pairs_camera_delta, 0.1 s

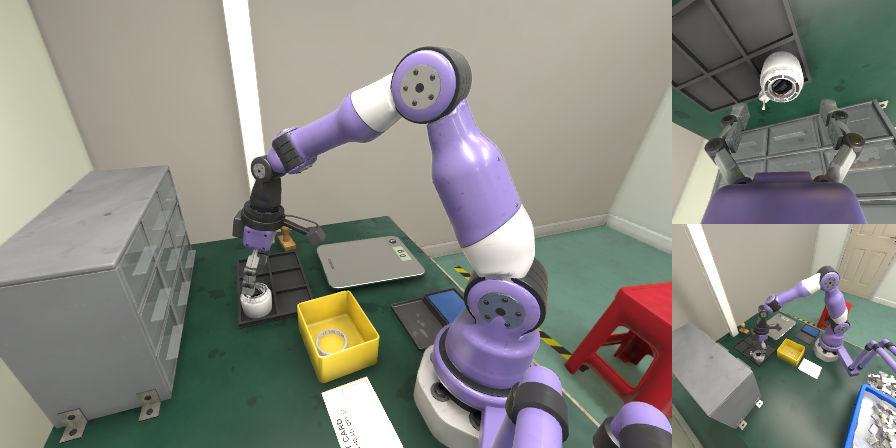R -145 94 551, -23 85 48, -4 48 -88, 74. Camera 434, 0 -88 -48

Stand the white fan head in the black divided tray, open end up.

position x=+9 y=-34 z=-23 rotation rx=-0.2 ry=+0.2 rz=-0.1
